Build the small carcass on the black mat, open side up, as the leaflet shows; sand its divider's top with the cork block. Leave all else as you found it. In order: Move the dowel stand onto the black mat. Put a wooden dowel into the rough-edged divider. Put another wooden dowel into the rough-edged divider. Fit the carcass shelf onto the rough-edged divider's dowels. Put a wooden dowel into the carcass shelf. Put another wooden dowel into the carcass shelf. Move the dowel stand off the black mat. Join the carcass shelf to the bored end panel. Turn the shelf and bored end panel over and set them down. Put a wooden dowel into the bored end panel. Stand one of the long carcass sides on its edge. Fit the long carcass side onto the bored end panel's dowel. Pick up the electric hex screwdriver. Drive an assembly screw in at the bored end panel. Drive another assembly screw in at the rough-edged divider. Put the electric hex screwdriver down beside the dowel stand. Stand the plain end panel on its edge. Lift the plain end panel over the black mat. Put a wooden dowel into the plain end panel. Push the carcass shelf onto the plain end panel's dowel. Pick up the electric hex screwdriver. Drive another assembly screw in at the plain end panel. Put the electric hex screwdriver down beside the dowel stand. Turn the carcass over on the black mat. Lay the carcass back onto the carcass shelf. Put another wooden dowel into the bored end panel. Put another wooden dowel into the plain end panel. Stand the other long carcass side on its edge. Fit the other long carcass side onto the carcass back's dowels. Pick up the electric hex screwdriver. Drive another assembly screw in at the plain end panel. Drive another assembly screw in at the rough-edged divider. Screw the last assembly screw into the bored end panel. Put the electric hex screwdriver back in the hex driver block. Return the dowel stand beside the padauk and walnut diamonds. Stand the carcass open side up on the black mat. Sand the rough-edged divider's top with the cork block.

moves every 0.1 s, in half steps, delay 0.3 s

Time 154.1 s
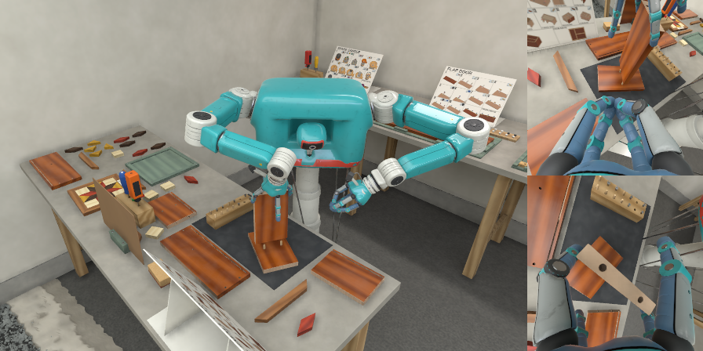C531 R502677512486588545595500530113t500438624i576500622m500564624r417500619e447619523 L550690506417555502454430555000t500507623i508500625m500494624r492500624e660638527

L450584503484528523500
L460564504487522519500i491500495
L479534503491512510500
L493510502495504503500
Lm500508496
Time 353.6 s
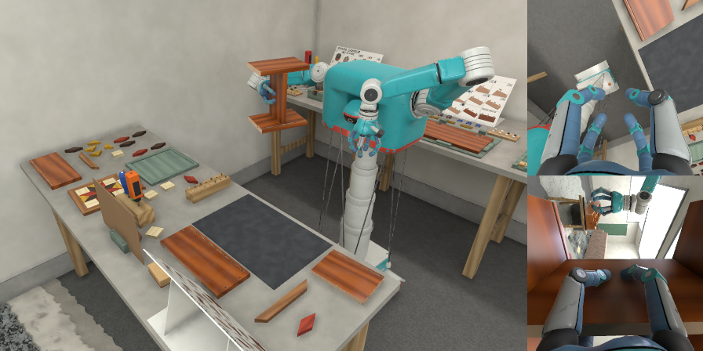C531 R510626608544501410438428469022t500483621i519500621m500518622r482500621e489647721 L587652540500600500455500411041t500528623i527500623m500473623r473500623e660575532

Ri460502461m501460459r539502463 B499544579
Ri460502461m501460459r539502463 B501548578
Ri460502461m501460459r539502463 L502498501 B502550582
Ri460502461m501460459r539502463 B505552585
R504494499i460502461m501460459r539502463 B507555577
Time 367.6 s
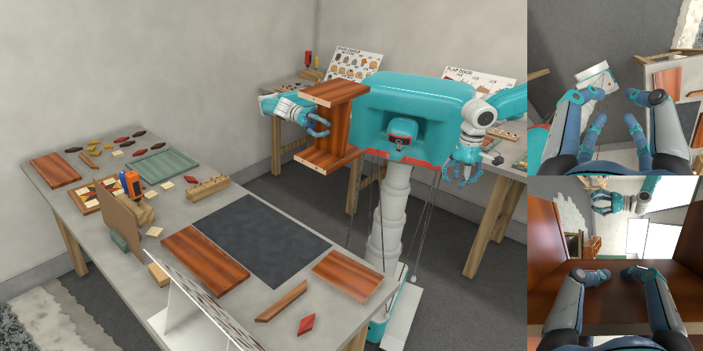C531 R548626544563501422446428456022t500482621i519500621m500518622r482500621e507647659 L637652494500600500475500403041t500528623i527500623m500473623r473500623e704575497

Ri459503459m502459457r539503464 B504516479
Ri459503459m502459457r539503464
R501494502i459503459m502459457r539503464 L503496505
Ri459503459m502459457r539503464
Ri459503459m502459457r539503464
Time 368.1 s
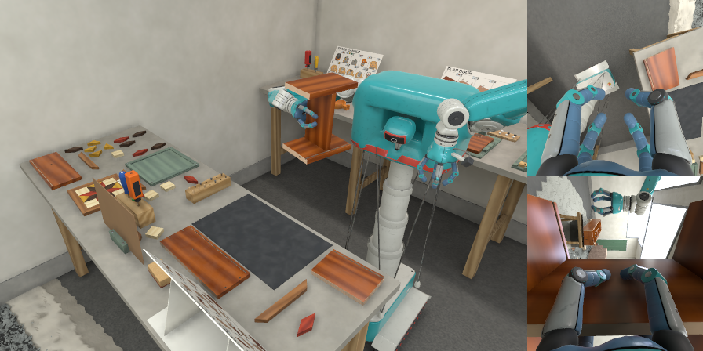C531 R542626556552501415441428463022t500482621i519500621m500518622r482500621e514647671 L624652495500600500463500407041t500528623i527500623m500473623r473500623e694575491

Ri459503459m502459457r539503464
Ri459503459m502459457r539503464
Ri459503459m502459457r539503464
Ri459503459m502459457r539503464
Ri459503459m502459457r539503464
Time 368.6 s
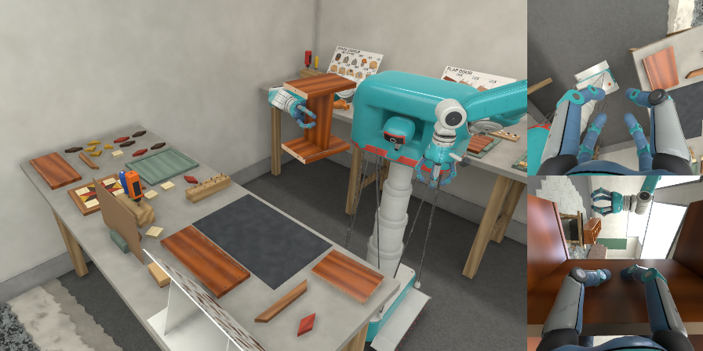C531 R541626556552501414441428464022t500482621i519500621m500518622r482500621e514647671 L623652495500600500463500407041t500528623i527500623m500473623r473500623e693575491

Ri459503459m502459457r539503464 B500500500
Ri459503459m502459457r539503464
R492506492495500511500t501524485i459503459m502459457r539503464
R472526474487502528500t501524485i459503459m502459457r539503464
R448548455477504541500t501524485i459503459m502459457r538503465
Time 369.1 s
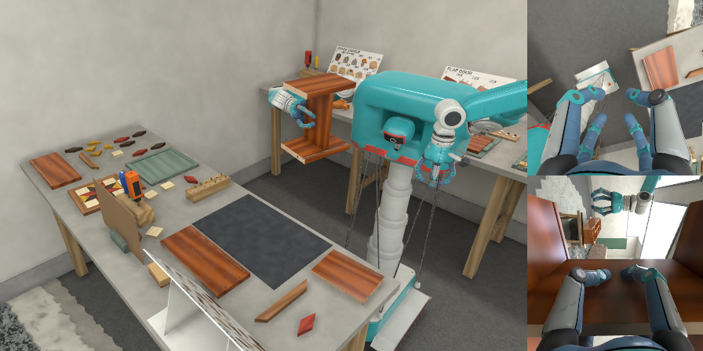C531 R541626556552501414441428464022t500482621i519500621m500518622r482500621e514647672 L623652495500600500462500407041t500528623i527500623m500473623r473500623e693575491

R431564441471506555500t500530477i460500463m500460462r539500463
R428572436467506562500e514568431
R430572434466506566500
R444562444472506567500
R466542462484504568500
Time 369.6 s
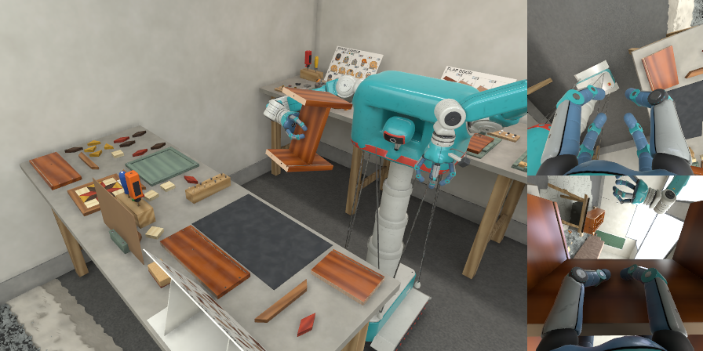C531 R528639545548503412470406481022t500483621i519500621m500518622r482500621e516662658 L623652495500600500462500407041t500528623i527500623m500473623r473500623e693575491

R481522477494502571500
R491510487500502572500
R494508490500502572500e479458503
R496508491502502573500
R494508490502504571500
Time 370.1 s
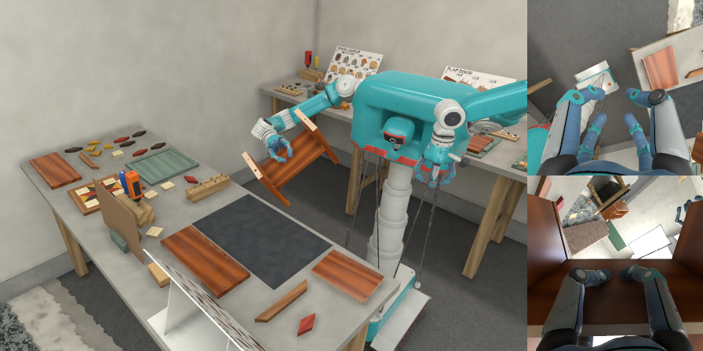C531 R516654532540517410535406497022t500483621i519500621m500518622r482500621e516665647 L623652495500600500462500407041t500528623i527500623m500473623r473500623e693575491

R496508491502502571500
R498510491502502571500
R498510491502502573500
R499510489500502570500
R499510489500502570500
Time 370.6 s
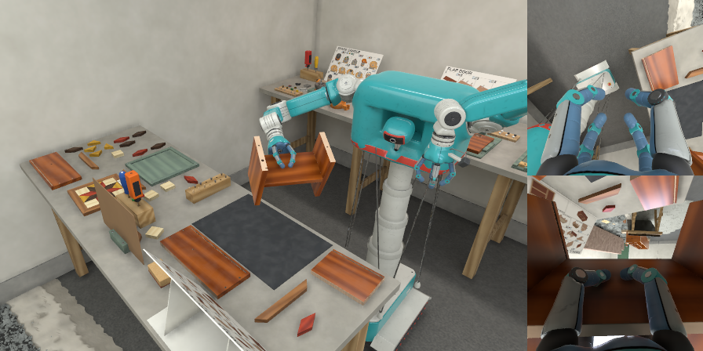C531 R514660529517540410587451494022t500483621i519500621m500518622r482500621e512655647 L623652495500600500462500407041t500528623i527500623m500473623r473500623e693575491

R499512489502502571500
R499512489502502573500
R499512489502502573500
R498516491502502573500
R496516493502502571500
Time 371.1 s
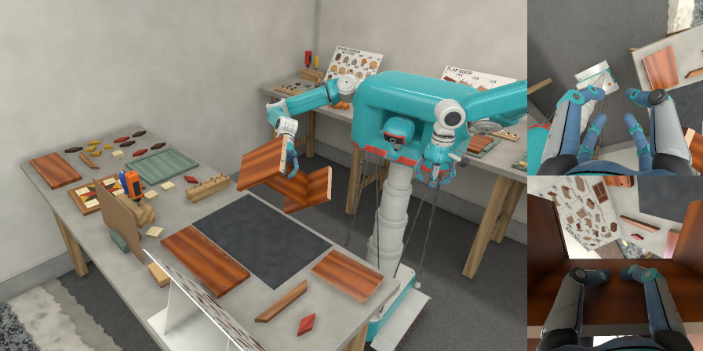C531 R512665525485543411598518492022t500483621i519500621m500518622r482500621e512655643 L623652495500600500462500407041t500528623i527500623m500473623r473500623e693575491

R496516493502504571500
R496514491502504573500
R496516491502502573500e526544488
R494518490504502571500e523540490
R492524490510504571500
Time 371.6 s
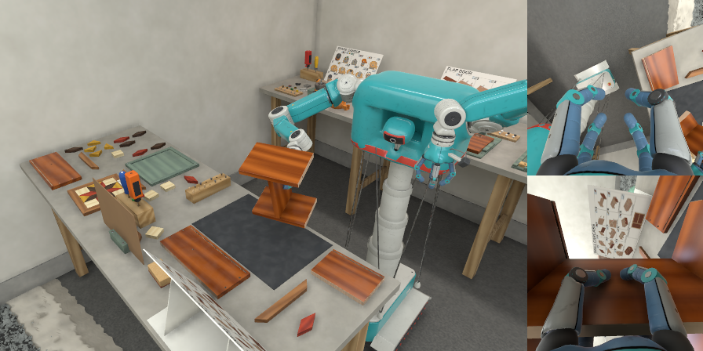C531 R510670522458524412564576491021t500483621i519500621m500518622r482500621e516665639 L623652495500600500462500407041t500528623i527500623m500473623r473500623e693575491

R485530486520506567500
R480540482531510562500
R476548481541516558500
R476550481543516557500
R475550483543516557500
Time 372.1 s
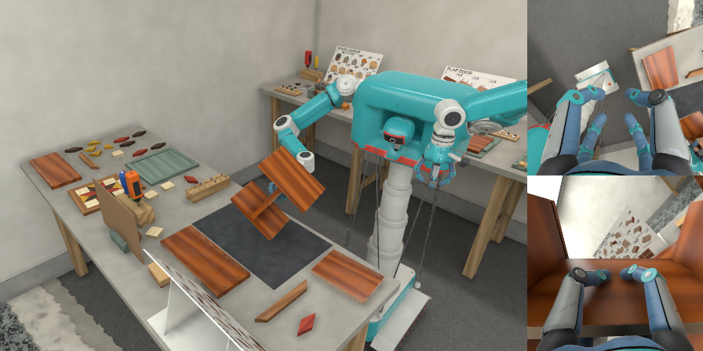C531 R506679518446503416503600502021t500483621i518500621m500518622r482500621e521671632 L623652495500600500462500407041t500528623i527500623m500473623r473500623e693575491

R475550485541516556500t500528478m500460461
R480552489534512546500
R487556493522508533500
R494552498512504518500
R499542502
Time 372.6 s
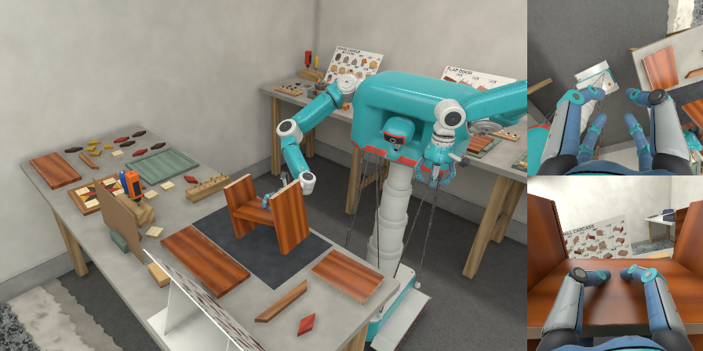C531 R498695512432502427457580542021t500483621i518500621m500518622r482500621e525671619 L623652495500600500462500407041t500528623i527500623m500473623r473500623e693575491

R503524503
R503504503
hold
hold
hold
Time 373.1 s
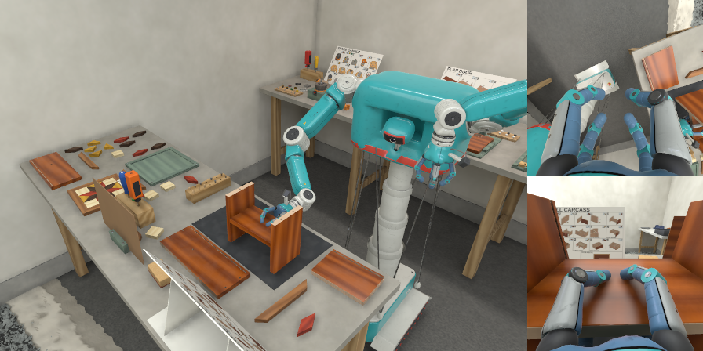C531 R497708511430501428450571550021t500483621i518500621m500518622r482500621e530675615 L623652495500600500462500407041t500528623i527500623m500473623r473500623e693575491

R501492502
hold
R501490502
hold
R501490502499502502500
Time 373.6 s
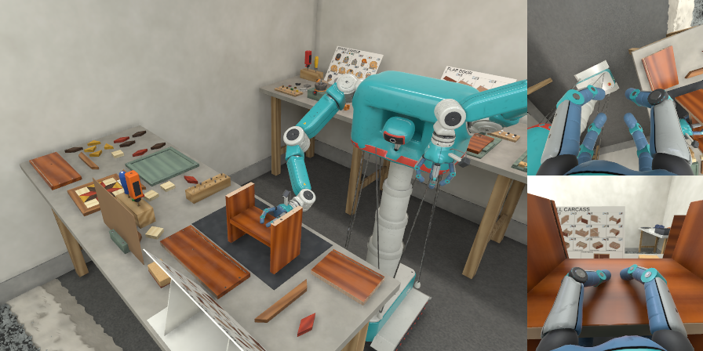C531 R497708511430501428450571550021t500483621i518500621m500518622r482500621e530675615 L623652495500600500462500407041t500528623i527500623m500473623r473500623e693575491

hold
Rt500528480r539501463
R504496501
R504504501502500499500
R504512499505502497500
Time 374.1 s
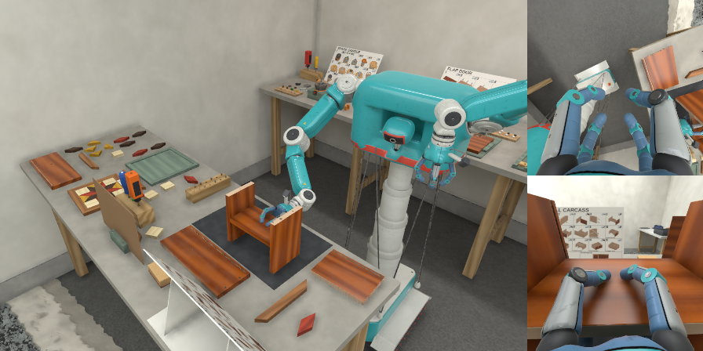C531 R496707511429500429450571550021t500483621i518500621m500518622r482500621e530675615 L623652495500600500462500407041t500528623i527500623m500473623r473500623e693575491

R502516499506504500500
R504516499504504499500
R504512501
R503508503i460501463r539501463
Ri460501462r539501463
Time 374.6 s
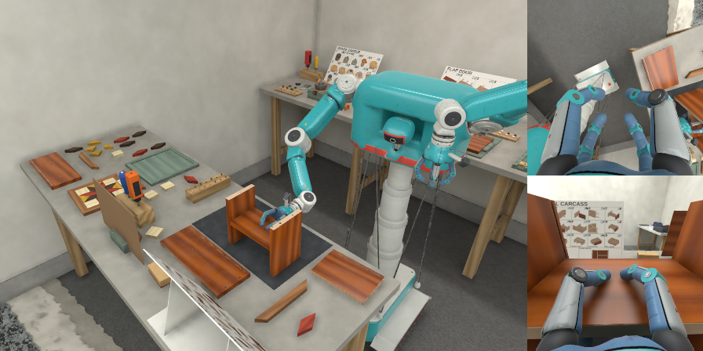C531 R497712511428504431452570554021t500483621i518500621m500518622r482500621e533676613 L623652495500600500462500407041t500528623i527500623m500473623r473500623e693575491

hold
hold
hold
R503502503502500501500
R504498501500500500500t500522486i466501474m500466473r533501474
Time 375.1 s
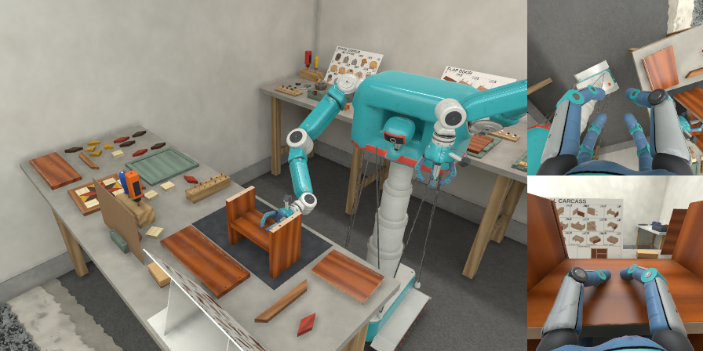C531 R497712511428504431452570553022t500483621i518500621m500518622r482500621e533677612 L624652495500600500462500407041t500528623i527500623m500473623r473500623e693575491

R504496501t500508496i486500493m500486493r513500493
Rt500499500i501500500m500501500r499500500
Rt500498500i502500500m500502500r498500500
Rt500497500i504500500m500503500r497500500
Rt500497500i504500500m500503500r497500500
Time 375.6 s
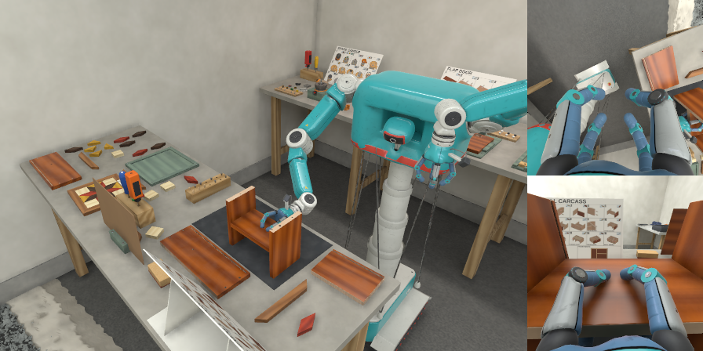C531 R497712511428504431452570553023t500482621i518500622m500518622r482500621e533677612 L623652495500600500462500407041t500528623i527500623m500473623r473500623e693575491

Rt500497500
Rm500502500r498500500
Rt500500499
Rt500501500
Rt500498501i502500501m500503500r498500501
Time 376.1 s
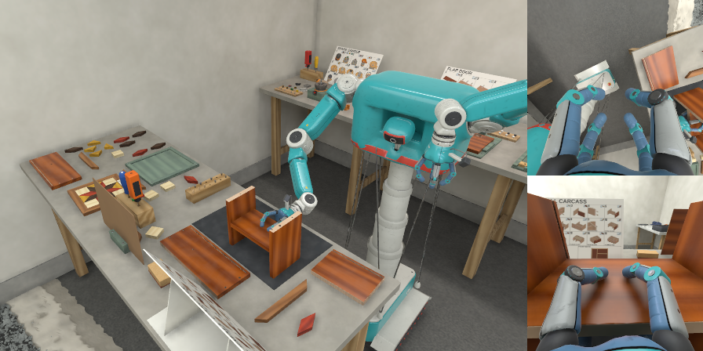C531 R497712511428504431452570553032t500477621i523500622m500523622r478500622e533677612 L624652495500600500462500407041t500528623i527500623m500473623r473500623e693575491

Rt500496502i503500501r497500501
Ri503500501m500503501r496500501
Rt500497501
hold
Ri501500500m500501500
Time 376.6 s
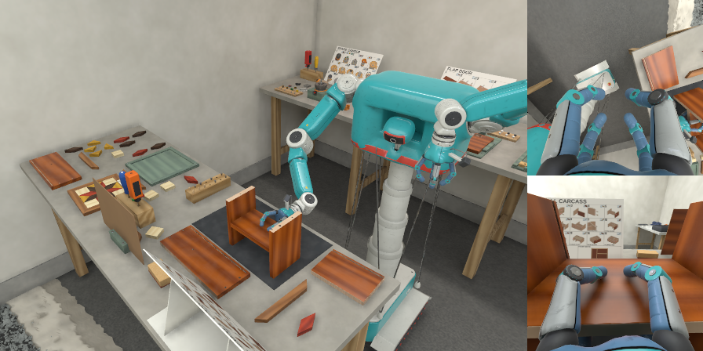C531 R497712511428504431452570553037t500475622i526500623m500526622r475500622e533677612 L624652495500600500462500407041t500528623i527500623m500473623r473500623e693575491

hold
R499498502
hold
R502498501
R502498501
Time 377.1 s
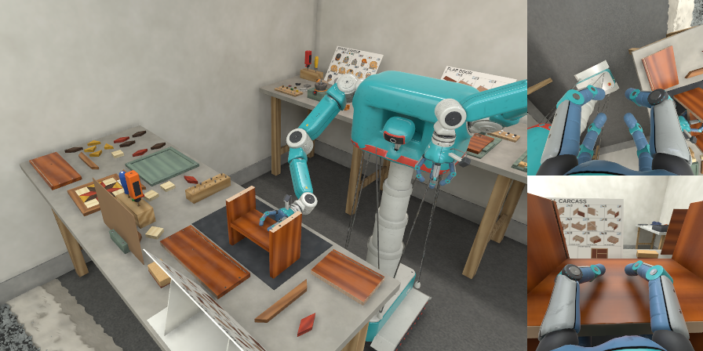C531 R497712511428504431452570553041t500473623i527500623m500527623r473500623e533677612 L624652495500600500462500407041t500528623i527500623m500473623r473500623e693575491

hold
hold
R523496523
R548494546
R567494569
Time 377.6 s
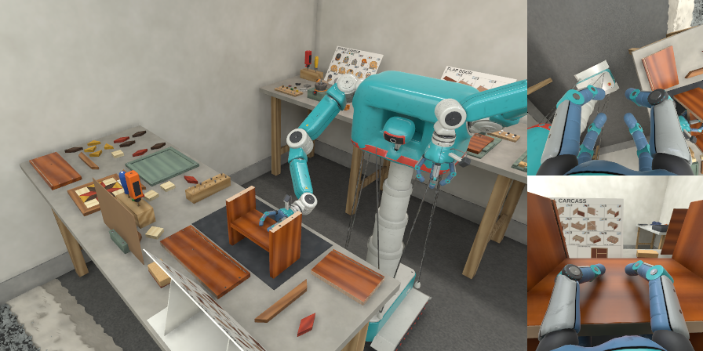C531 R497712511428504431452570553041t500473623i527500623m500528623r473500623e533677612 L624652495500600500462500407041t500528623i527500623m500473623r473500623e693575491

R577486578501498498500
R565466577505496489500e467492570
R543444567512494478500e454464567
R510426548520488464500e441436561
R486412531525484453500e436414554
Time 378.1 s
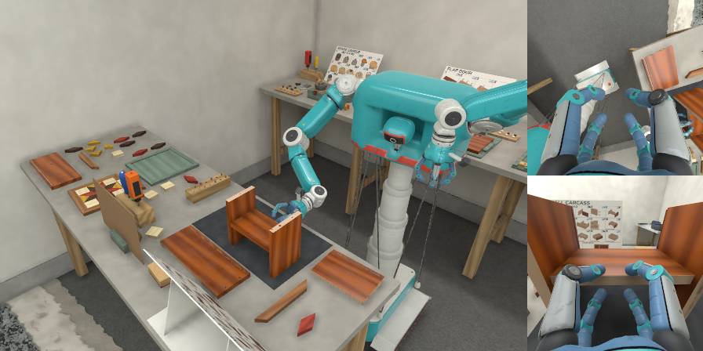C531 R512710526429506430453570554041t500473623i527500623m500528623r473500623e527679629 L624652495500600500462500407041t500528623i527500623m500473623r473500623e693575491

R479406524525484451500
R483406525525484453500
R490404530525490453500
R499396543529500454500
R511390554531508452500
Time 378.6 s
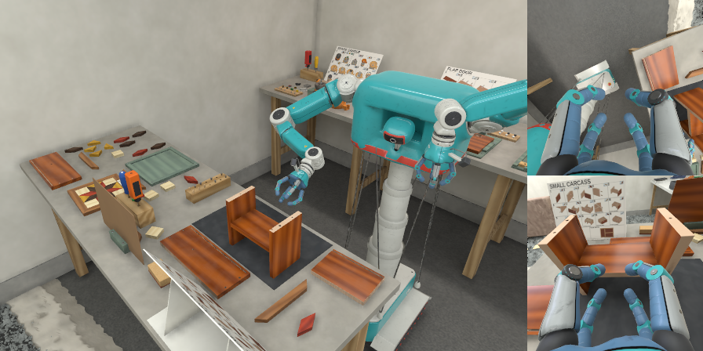C531 R513690537447545428473572564041t500473623i527500623m500528623r473500623e511654643 L624652495500600500462500407041t500528623i527500623m500473623r473500623e693575491

R519394561532510455500
R527402565534510455500
R538416570538512456500
R551438573547514461500
R565466575556516469500
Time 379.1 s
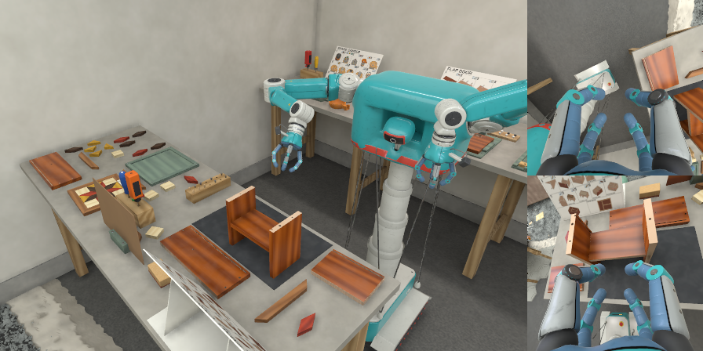C531 R515663551473579445504558582041t500473623i527500623m500528623r473500623e507625649 L624652495500600500462500407041t500528623i527500623m500473623r473500623e693575491

R566484571556516475500
R559492561548514482500
R541498542535510486500
R520500520518504494500
hold
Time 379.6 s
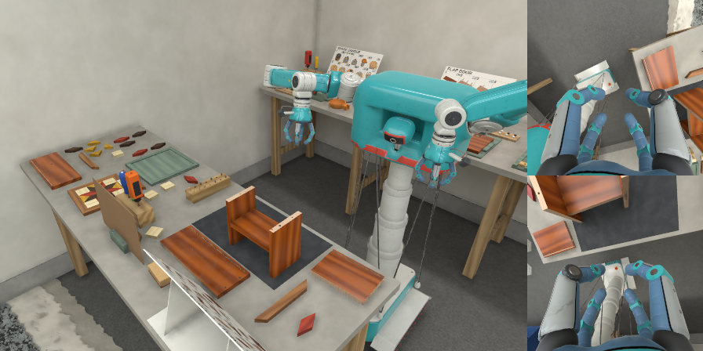C531 R531652571496599488528513595041t500473623i527500623m500528623r473500623e508615643 L624652495500600500462500407041t500528623i527500623m500473623r473500623e693575491

hold
hold
R501498502
B503500503
B514500513
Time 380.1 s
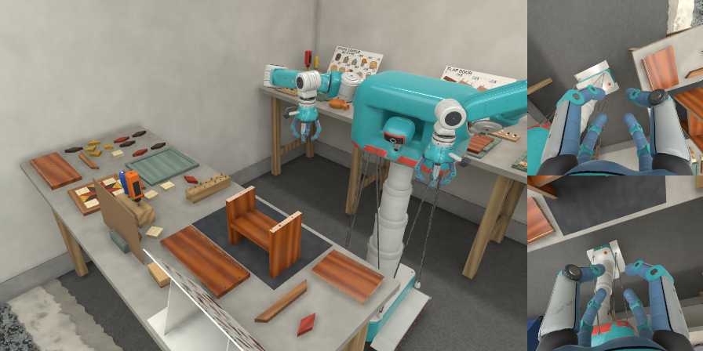C531 R535652576499600500531500595041t500473623i527500623m500528623r473500623e508615641 L624652495500600500462500407041t500528623i527500623m500473623r473500623e693575491

B528501528
L496502491 B541501541
R497500489 L498502491 B549501549
R499498498 B553502555
B550504548
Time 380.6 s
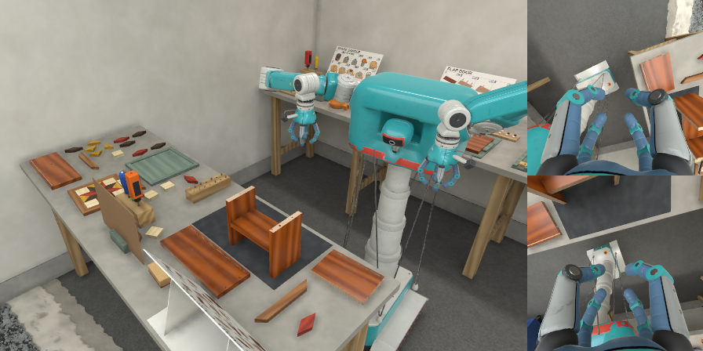C531 R530652560499600500524501597041t500473623i527500623m500528623r473500623e499615623 L624652485500600500469500405041t500528623i527500623m500473623r473500623e693575485

B543505534
B531507516
R502496509 L500496506 B516508497
hold
hold
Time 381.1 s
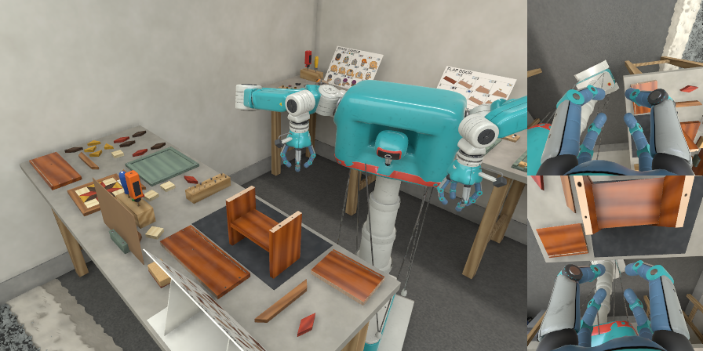C531 R523652519500600500504500600041t500473623i527500623m500528623r473500623e481615576 L631652465500600500488500401041t500528623i527500623m500473623r473500623e699575480

hold
hold
hold
hold
hold
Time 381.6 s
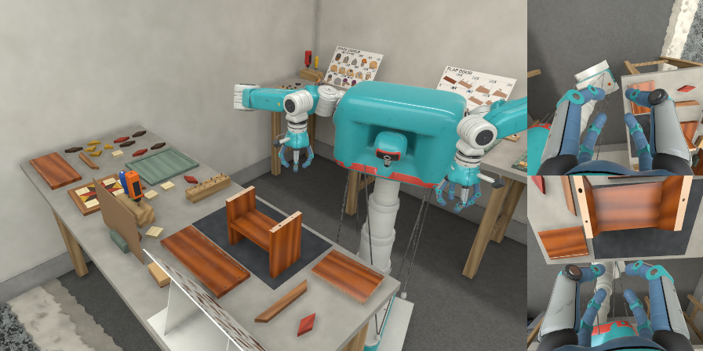C531 R522652522499600500507500600041t500473623i527500623m500528623r473500623e481615580 L627652464500600500485500401041t500528623i527500623m500473623r473500623e696575477

hold
hold
R478512519500510500500t500502500i498500500m500498500r502500500 B500500500
R455526544500520500500t500504500i496500500m500495500r504500500
R438538564500530500500t500504500i496500500
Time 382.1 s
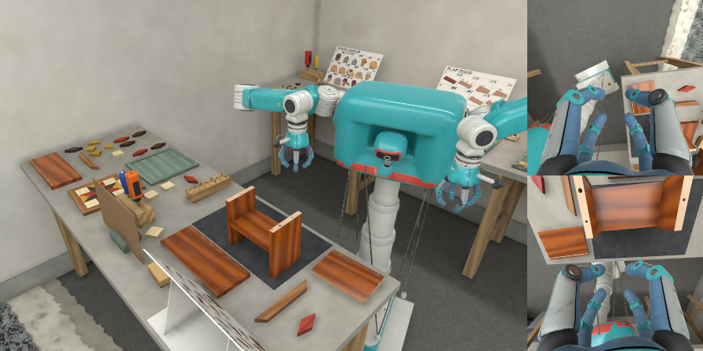C531 R522652522499600500507500600041t500473623i527500623m500528623r473500623e481615580 L627652465500600500485500401041t500528623i527500623m500473623r473500623e696575477

R423548573500536500500t500504500i496500500m500495500r504500500
R419554574500538500500t500504500i496500500m500495500r504500500
R418552576500538500500t500504500i496500500m500495500r504500500
R420550578500538500500t500504500i496500500r504500500
R420550578500538500500t500507497i489500496m500489495r511500496
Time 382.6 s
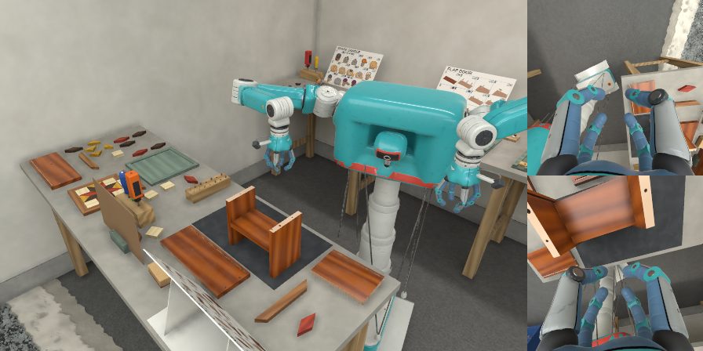C531 R504664539500600500536500593030t500478623i523500623m500522623r477500623e478616606 L627652465500600500485500401041t500528623i527500623m500473623r473500623e696575477

R418552576500540500500t500501500i498500500m500499500r502500500
R416552575499540502500t500506497i491500496m500490496r509500496
R418552576499538502500t500497502i503500502m500504502r497500502
R420552576500538500500t500498502
R418552576500538500500
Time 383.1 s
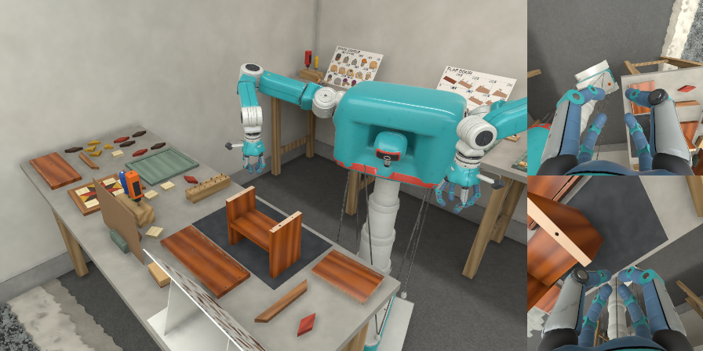C531 R481679559500600500567500574017t500484622i515500621m500514621r485500621e484609630 L627652465500600500485500401041t500528623i527500623m500473623r473500623e696575477

R418550576502538501500
R420550576502538501500
R418552576499538502500
R418554576499538502500
R418552576500538500500
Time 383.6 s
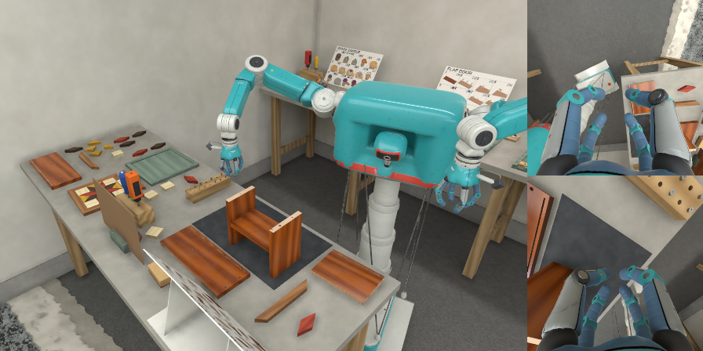C531 R458694580501600500589499545022t500482624i518500623m500518623r482500623e488606637 L627652465500600500485500401041t500528623i527500623m500473623r473500623e696575477

R418552576500538500500
R421550574501538502500
R432542563501532502500
R451532547500524500500e486536482
R472516528500514500500
